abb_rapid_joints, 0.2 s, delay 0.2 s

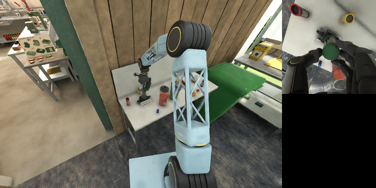R joints 6 38 16 96 -14 48 55, 758 61 178, 0 -1 -100, 78 -62 1, 46, tips 0 -29 175, 30 25 177, 0 40 178, -30 18 175. Torso joints 524. Camera 20 192 878, 69 -10 -72, -14 -99 0
MoveAbsJ [6.3,37.7,16.0,96.4,-13.9,47.6,54.5], vmax, fine, tool0;
g_MoveTo 45.5;
Set_thumb [0.0,-29.3,175.0];
Set_index [30.3,25.4,177.0];
Set_middle [0.0,39.5,178.1];
Set_ring [-30.3,17.9,175.0];
Set_torso [524.5];

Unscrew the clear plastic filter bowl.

MoveAbsJ [14.6,39.9,27.3,95.9,-22.5,50.0,16.5], vmax, fine, tool0;
g_MoveTo 31.0;
Set_thumb [0.0,-3.9,165.2];
Set_index [30.3,13.0,173.1];
Set_middle [0.0,17.3,173.2];
Set_ring [-30.3,14.6,173.4];
Set_torso [523.4];
